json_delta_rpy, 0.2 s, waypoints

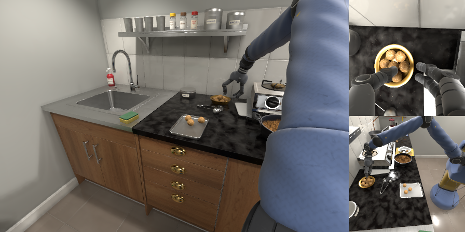R 620 -1080 80, 36 -11 -93, -83 -50 -26, 44, tips 0 -34 176, 15 32 178, -15 32 178. Base. Head -43 26. Camera 120 -73 422, 66 -61 -44, -68 -73 0

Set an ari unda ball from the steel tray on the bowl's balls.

{"arm": {"position": {"x": -2.4, "y": 32.5, "z": 17.2}, "rotation": {"roll": -0.2, "pitch": 2.2, "yaw": -9.5}, "thumb": {"thumb_x": 0.0, "thumb_y": -0.5, "thumb_z": -0.3}, "index": {"index_x": 0.0, "index_y": 0.4, "index_z": -0.1}, "middle": {"middle_x": 0.0, "middle_y": 0.4, "middle_z": -0.1}}, "head": {"pan": 0.1, "tilt": 0.1}}
